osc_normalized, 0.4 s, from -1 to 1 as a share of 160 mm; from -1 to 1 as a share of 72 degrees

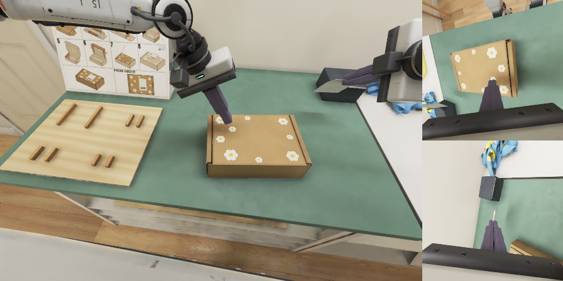R 592 -271 964, 71 6 -70, -70 -7 -71, 0. L 485 24 890, 6 -42 -91, -14 90 -42, 0. Base. Head 9 53. Camera 144 12 1233, 60 10 -79, 16 -99 0

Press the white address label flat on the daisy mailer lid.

[-0.379, 0.355, 0.000, -0.003, 0.022, 0.015, 1.00, 0.000, 0.000, 0.000, 0.000, 0.000, 0.000, 1.00, 0.000, 0.000, 0.000, 0.000, 0.000]
